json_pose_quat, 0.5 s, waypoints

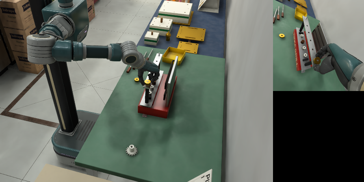R 539 -229 197, 1 -1 -100, 64 77 0, 29, tips 15 24 124, 23 68 126, 6 69 125, -10 40 66, -21 39 59. Base. Camera 733 -1131 918, -20 74 -65, 96 27 1
{"arm": {"position": [0.539, -0.229, 0.197], "rotation": [0.008, 0.341, 0.940, -0.001], "gripper": 0.029, "thumb": [0.015, 0.024, 0.124], "index": [0.023, 0.068, 0.126], "middle": [0.006, 0.069, 0.125], "ring": [-0.010, 0.040, 0.066], "little": [-0.021, 0.039, 0.059]}, "base": [0.000, 0.000, 0.000]}

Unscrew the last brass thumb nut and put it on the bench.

{"arm": {"position": [0.540, -0.231, 0.197], "rotation": [0.008, 0.164, 0.986, -0.003], "gripper": 0.009, "thumb": [0.016, 0.036, 0.121], "index": [0.023, 0.059, 0.124], "middle": [0.006, 0.062, 0.123], "ring": [-0.010, 0.040, 0.064], "little": [-0.021, 0.039, 0.058]}}
